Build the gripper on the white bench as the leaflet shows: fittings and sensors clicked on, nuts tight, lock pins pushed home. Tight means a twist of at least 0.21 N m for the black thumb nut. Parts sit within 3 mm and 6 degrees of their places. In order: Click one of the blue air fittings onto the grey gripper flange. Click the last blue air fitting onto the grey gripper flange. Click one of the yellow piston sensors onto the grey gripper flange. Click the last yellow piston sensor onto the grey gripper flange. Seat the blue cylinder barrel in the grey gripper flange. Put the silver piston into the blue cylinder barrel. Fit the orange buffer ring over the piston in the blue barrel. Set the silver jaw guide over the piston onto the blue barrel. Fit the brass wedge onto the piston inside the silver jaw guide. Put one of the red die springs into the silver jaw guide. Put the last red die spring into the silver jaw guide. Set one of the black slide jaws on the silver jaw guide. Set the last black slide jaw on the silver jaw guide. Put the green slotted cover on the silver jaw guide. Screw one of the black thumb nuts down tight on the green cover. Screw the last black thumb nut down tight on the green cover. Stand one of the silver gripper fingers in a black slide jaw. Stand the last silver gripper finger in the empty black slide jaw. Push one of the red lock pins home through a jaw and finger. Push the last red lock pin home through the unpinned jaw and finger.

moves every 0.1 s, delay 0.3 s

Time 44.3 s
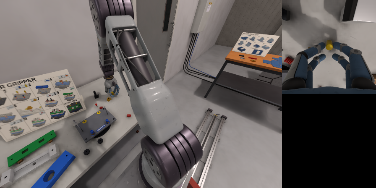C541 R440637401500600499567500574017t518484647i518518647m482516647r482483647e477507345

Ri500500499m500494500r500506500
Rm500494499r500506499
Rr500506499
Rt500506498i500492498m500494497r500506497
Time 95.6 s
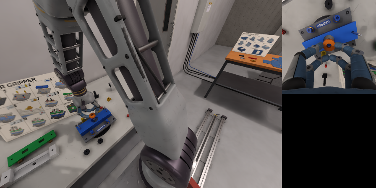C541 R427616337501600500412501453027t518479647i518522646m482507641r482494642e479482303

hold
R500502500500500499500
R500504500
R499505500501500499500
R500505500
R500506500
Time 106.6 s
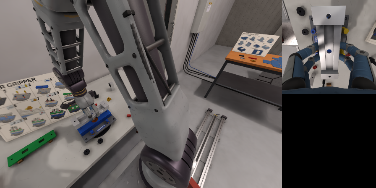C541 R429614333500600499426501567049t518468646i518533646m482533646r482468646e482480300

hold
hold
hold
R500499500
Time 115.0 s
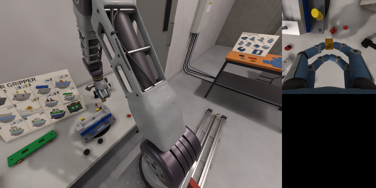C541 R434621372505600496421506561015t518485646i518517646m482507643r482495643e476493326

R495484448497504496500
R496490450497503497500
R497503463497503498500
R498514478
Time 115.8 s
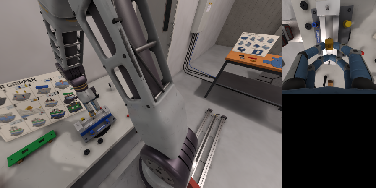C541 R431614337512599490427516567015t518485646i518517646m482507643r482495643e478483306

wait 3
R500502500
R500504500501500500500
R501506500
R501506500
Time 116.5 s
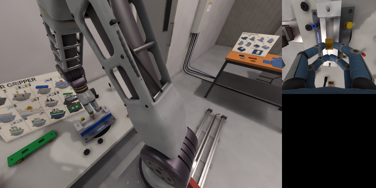C541 R431615337512599489427516567015t518485646i518517646m482507643r482495643e477484306

R501507500
R501507499
R501505499
R500502500
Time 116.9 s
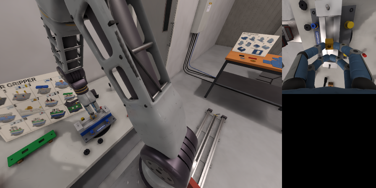C541 R431617337512599490427516567015t518485646i518517646m482507643r482495643e476485307

hold
hold
R499500501
R498501502
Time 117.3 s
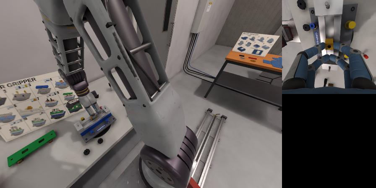C541 R432619337512599490427516567015t518485646i518517646m482507643r482495643e475485307

R499502501501500501500
R500502500503500503500
R501502498505500506500
R502502497506501507500
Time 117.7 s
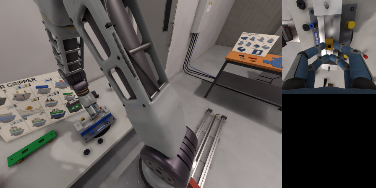C541 R431619337512599490427516567015t518485646i518517646m482507643r482495643e474486308

R502501498505501505500
hold
hold
R500500500
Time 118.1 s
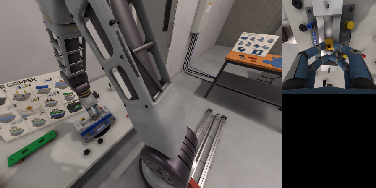C541 R432620337505600496427507568015t518485646i518517646m482507643r482495643e477484306

hold
hold
Rt500507498i500490497m500494498r500506498
Rt500501500i500499500m500499500r500501500
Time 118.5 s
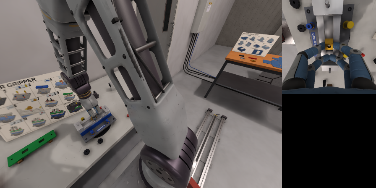C541 R432620337504600498427504568015t518485646i518517646m482507643r482495643e478483305

Rt500499500i500501500m500501500r500499500
hold
Rt500499499i500501499m500501499r500499499
Ri500501500
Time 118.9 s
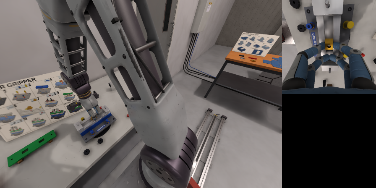C541 R432620337504600498427504568017t518484647i518517646m482507644r482495644e478483305

Rt500496499i500505500m500505500r500495500
Rt500495500m500509502r500489502
Rt500496500i500503500m500510502r500488502
Rt500499500m500508502r500490502
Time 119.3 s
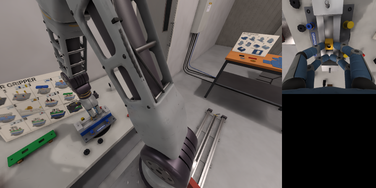C541 R432620337504600498427504568020t518482646i518519646m482509643r482493643e478483305

R500495500t500498501i500502501m500508502r500491502
R500484501500499500500i500501500
R499478509500494500500
R496481523500485501500t500499500m500502500
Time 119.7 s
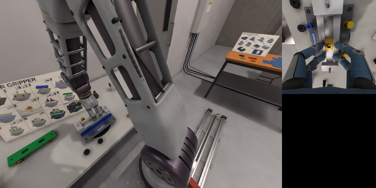C541 R432620337504600498427504568028t518478646i518523646m482518645r482481645e478483305

R493491536500477501500
R491501543500472501500m500501500
R491511546500470501500
R491519544500471501500
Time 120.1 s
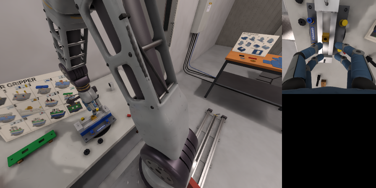C541 R430613343503600498418503557031t518476647i518523646m482523647r482477647e481481304

R492525540500474501500
R493530536501477501500
R495531528501482501500
R496529516501489501500
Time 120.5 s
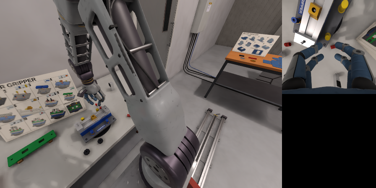C541 R426618361502600499402502519031t518476647i518524646m482524646r482477647e476488315

R498521506501495501500
hold
R500502501
hold
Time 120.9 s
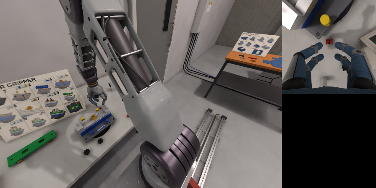C541 R424630371501600499400501497031t518476647i518524646m482524646r482477647e470497326

hold
hold
R501511500500499500500
R501522501501498499500
R501524501
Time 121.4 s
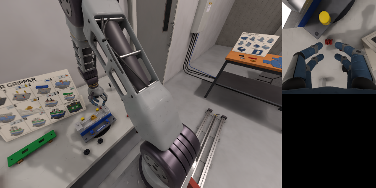C541 R424632371501600500400501496031t518476647i518524646m482524646r482477647e469498327

R500516501
R500508500
hold
hold
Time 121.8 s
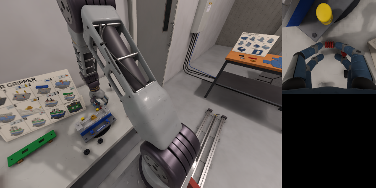C541 R425639372502600501400502495031t518476647i518524646m482524646r482477647e466502330

Rt500502500i500499500m500499500r500502500
R500500500t500506500i500495500m500495500r500505500
Rt500509500i500492500m500492500r500509500
Rt500505500i500489500m500489500r500505500
Ri500495500m500495500r500505500
Rt500500499i500501500m500495500r500505500
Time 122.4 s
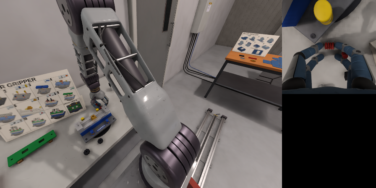C541 R425640372501600501400501495028t518478647i518523646m482523646r482478647e465503330

Rt500507498i500494497m500496498r500506498
Rt500511496i500487495m500490495r500511495
Rt500514495i500481492m500486493r500514493
Ri500481493m500489495
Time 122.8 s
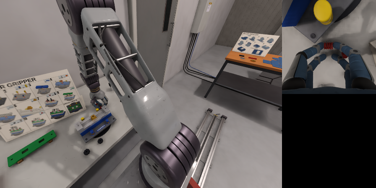C541 R425640372501600501400501495021t518481647i518518647m482514647r482485647e465503330

Rr500507497
hold
hold
R500492500
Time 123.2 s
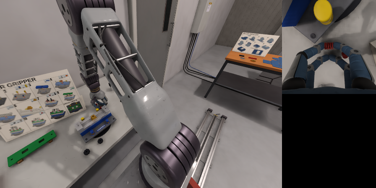C541 R425640372501600501400501495019t518483646i518518646m482506643r482494643e465503330

R500484501
R502479506
R503482512
R505491519
R506501524
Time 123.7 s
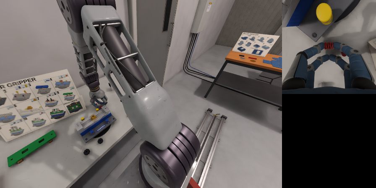C541 R425637372501600501400501495018t518483647i518518647m482506643r482494643e466501329

R506513521
R504518514
R501518506
R500513502
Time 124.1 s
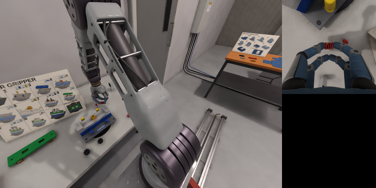C541 R426633379501600501400501495018t518483647i518518647m482506643r482494643e469501331

R500507500
hold
hold
hold
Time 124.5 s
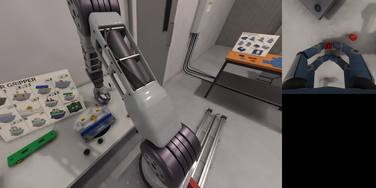C541 R427640383501600501400501495018t518483647i518518647m482506643r482494643e468505336

hold
Rt500506498i500490497m500497499r500503499
Rt500501500i500499500m500499500r500501500
Rt500499500i500501500m500501500r500499500
hold
Rt500499500i500501500m500501500r500499500
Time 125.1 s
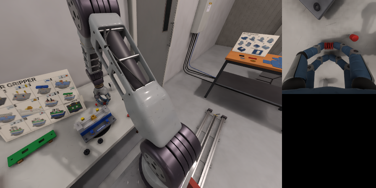C541 R427640383501600501400501495019t518483647i518518647m482506643r482494643e467506336

Rm500501500r500499500
Rt500495499i500505499m500505500r500495500
Rm500511502r500490502
Rt500496500i500504500m500512503r500488503
Rt500500501i500500501m500510503r500490503
R500494500m500506502
R500483500t500501500i500498500r500497501
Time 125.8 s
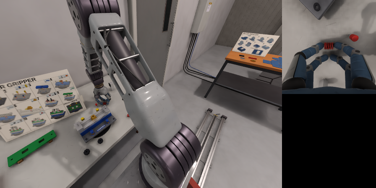C541 R427640383501600501400501495029t518478646i518523646m482511643r482488644e467506336

R501478499500510500500m500502500r500498500
R503484497500528501500
R504492496500543501500m500501500r500499500
R505495496500549501500
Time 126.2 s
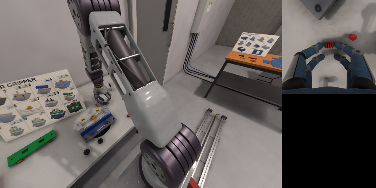C541 R427637383501600501400501495030t518478647i518523647m482521646r482479646e468504335

R505497496500550500500
R505497495500551500500
R504497495500551501500
R505497496500551501500
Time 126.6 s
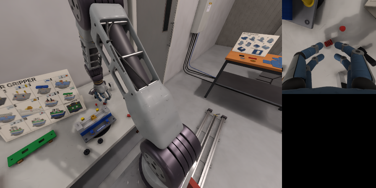C541 R429633381501600501411500546029t518478647i518523647m482522646r482478646e471500332

R505500496499546500500
R503504497499536500500
R502505498500523500500
R501503499500510500500
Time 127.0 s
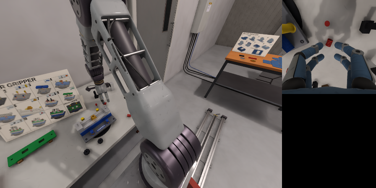C541 R431631379500600500465500594029t518478647i518523647m482522646r482478646e472498331

hold
hold
hold
hold
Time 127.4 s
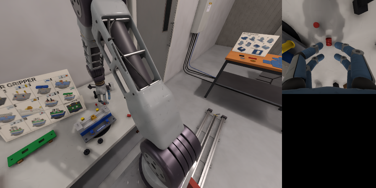C541 R432633378500600500501500600029t518478647i518523647m482522646r482478646e472499331

R500510500500498500500
R500519499499496500500
R500521499
R500514500
R500507500500499500500
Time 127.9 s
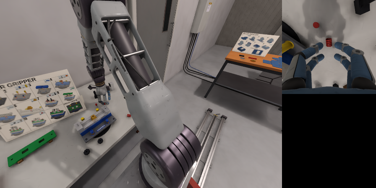C541 R432635378501600499499501600029t518478647i518523647m482522646r482478646e472499332

R500502500
hold
Rt500502500i500498500m500499500r500501500
Rt500505500i500495500m500496500r500505500
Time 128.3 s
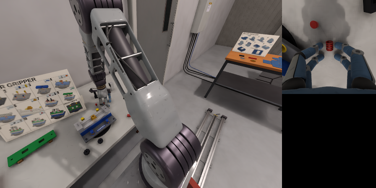C541 R432640378501600498496502600029t518478647i518523647m482522646r482478646e470503335

Rt500505500i500495500
Rt500505500i500495500m500496500r500505500
Rt500505500i500495500m500495500r500505500
Rt500505500i500495500r500505500
Rt500500499i500499500m500495500r500505500
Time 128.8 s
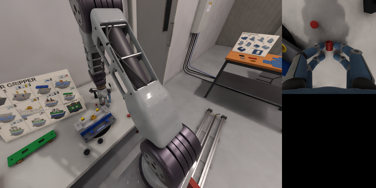C541 R432640378501600498496502600020t518482647i518519647m482519646r482482647e470503335

Rm500495500r500505500
Rt500500499m500495500
Rt500504499i500494498m500498499r500503499
Rt500509498i500488496m500493497r500508497
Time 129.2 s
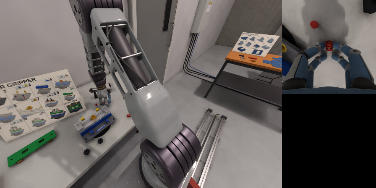C541 R432640378500600499496502600018t518484647i518517647m482514646r482487647e470503335

Rt500512496i500482493m500488494r500513494
Rt500512495i500481492m500488494r500513493
Rt500513495i500481492m500490495r500510495
hold
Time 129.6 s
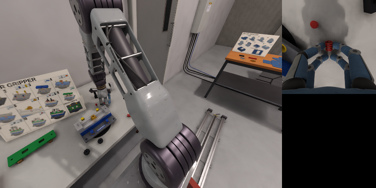C541 R432640378501600498496502600016t518485647i518516647m482509645r482493645e470503335

hold
R499487499m500491496
R499473495500498500500
R497463484500492500500
R495462472500487500500
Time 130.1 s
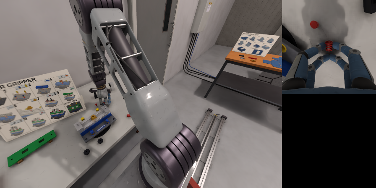C541 R432640378501600498496502600014t518485647i518516647m482507644r482495644e470503335

R493463463500484500500
R492466459500482500500
R492472455500480500500
R491477452500479500500
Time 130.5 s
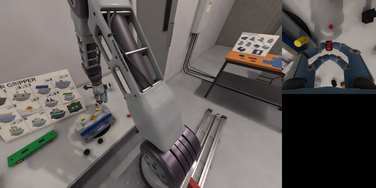C541 R430625370500600499483501599014t518485647i518516647m482507644r482495644e474494326

R490483450499478500500
R490487449499477500500
R490490449499476500500
R491493451499478500500
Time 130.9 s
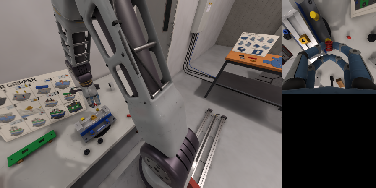C541 R427614351501600500456500590014t518485647i518516647m482507644r482495644e478485311

R494504465499484500500
R496514480499491500500
R498515492499496500500
R499507496
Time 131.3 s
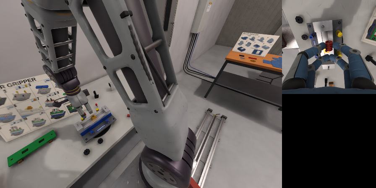C541 R423610330501600500429501571014t518485647i518516647m482507644r482495644e481480299

hold
hold
hold
hold
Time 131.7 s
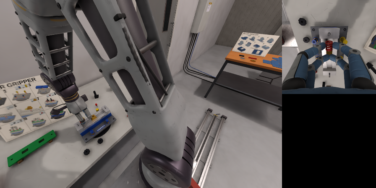C541 R423615327501600499425501567014t518485647i518516647m482507644r482495644e478481298

hold
R500502501
R499505501500500499500
R499507501
R500508500
R501508500
R500508499
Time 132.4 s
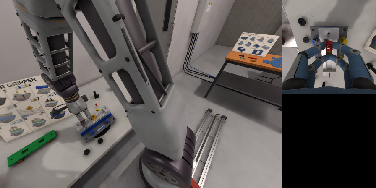C541 R422616327501600499426502567014t518485647i518516647m482507644r482495644e477482299

R499507499
R500506499
R500503500
hold
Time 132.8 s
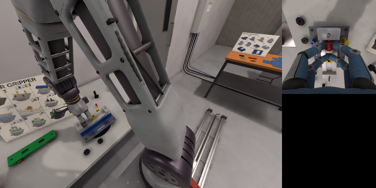C541 R422619327502600499426502567014t518485647i518516647m482507644r482495644e475483300

hold
hold
hold
Rt500507498i500491497m500495498r500505498
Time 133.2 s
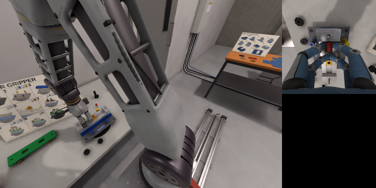C541 R422621327501600499426502567014t518485647i518516646m482507644r482495644e474484300

Rt500499500i500499500m500499500r500501500
Ri500501500m500501500r500499500
hold
Rt500500499i500502500m500501499r500499499
Ri500502500m500501500r500499500
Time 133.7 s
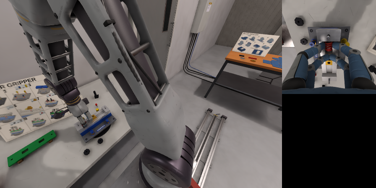C541 R422621327501600499426502567016t518483647i518516647m482507644r482494644e474484300

Rt500496499i500505500m500504500r500496500
Rt500496500i500506500
Rt500497500
Rt500501500i500504500
R501493500t500498500i500506500m500507501r500492501
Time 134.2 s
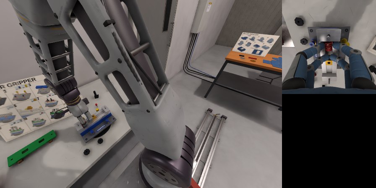C541 R422621327501600499426502567020t518482646i518518646m482509644r482492644e474484300

R502479501500501500500t500498500i500506501m500509502r500490502
R512473505500507500500i500502500r500490502
R529478514500516500500i500498500m500506501
R544488520500524500500i500496500m500503501r500496501
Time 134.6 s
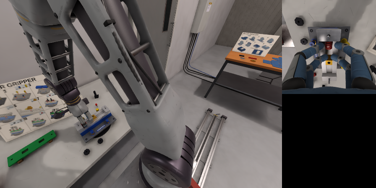C541 R422620327502600499426502567027t518480646i518523646m482513644r482489644e475483300

R551496523500528500500
R552502524501529500500
R552506524501528499500
R550512523501527499500
